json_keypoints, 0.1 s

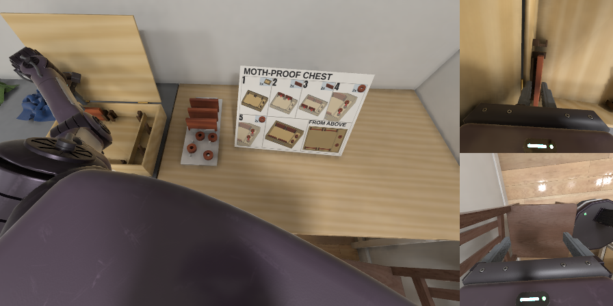R 29 -608 814, 0 0 -100, -42 91 0, 110. L 314 797 896, 12 5 -99, -90 -42 -13, 19. Base. Head 27 61. Camera 111 32 1469, 43 22 -87, 46 -89 0
{"right": {"points": [29.1, -608.3, 933.7, 56.6, -667.3, 813.7, 1.7, -549.5, 813.6]}, "left": {"points": [299.9, 791.5, 1015.4, 296.2, 789.2, 893.9, 331.2, 805.7, 898.8]}, "base": [0.0, 0.0, 0.000], "head": [0.479, 1.063]}

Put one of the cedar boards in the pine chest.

{"right": {"points": [29.0, -608.3, 933.5, 56.5, -667.3, 813.5, 1.6, -549.4, 813.4]}, "left": {"points": [300.0, 791.5, 1008.0, 296.4, 789.2, 886.5, 331.4, 805.6, 891.4]}}
